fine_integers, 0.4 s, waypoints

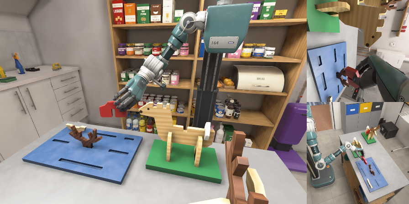R 523 -372 182, 27 -72 -64, 91 40 -7, 7, tips 16 34 124, 21 58 126, 4 55 125, -13 52 122, -28 52 110. Base. Camera 959 -106 425, -87 -27 -41, -29 96 0
52329,-37211,18210,12564,19954,-6697,689,1631,3433,12413,2116,5763,12584,445,5480,12524,-1261,5154,12159,-2810,5162,10958,0,0,0

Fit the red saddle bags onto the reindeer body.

52660,-27614,28359,7540,21732,-4710,0,1727,5073,11813,1998,4734,12230,468,4928,12259,-1233,4983,12087,-2802,5158,10959,1,3,0
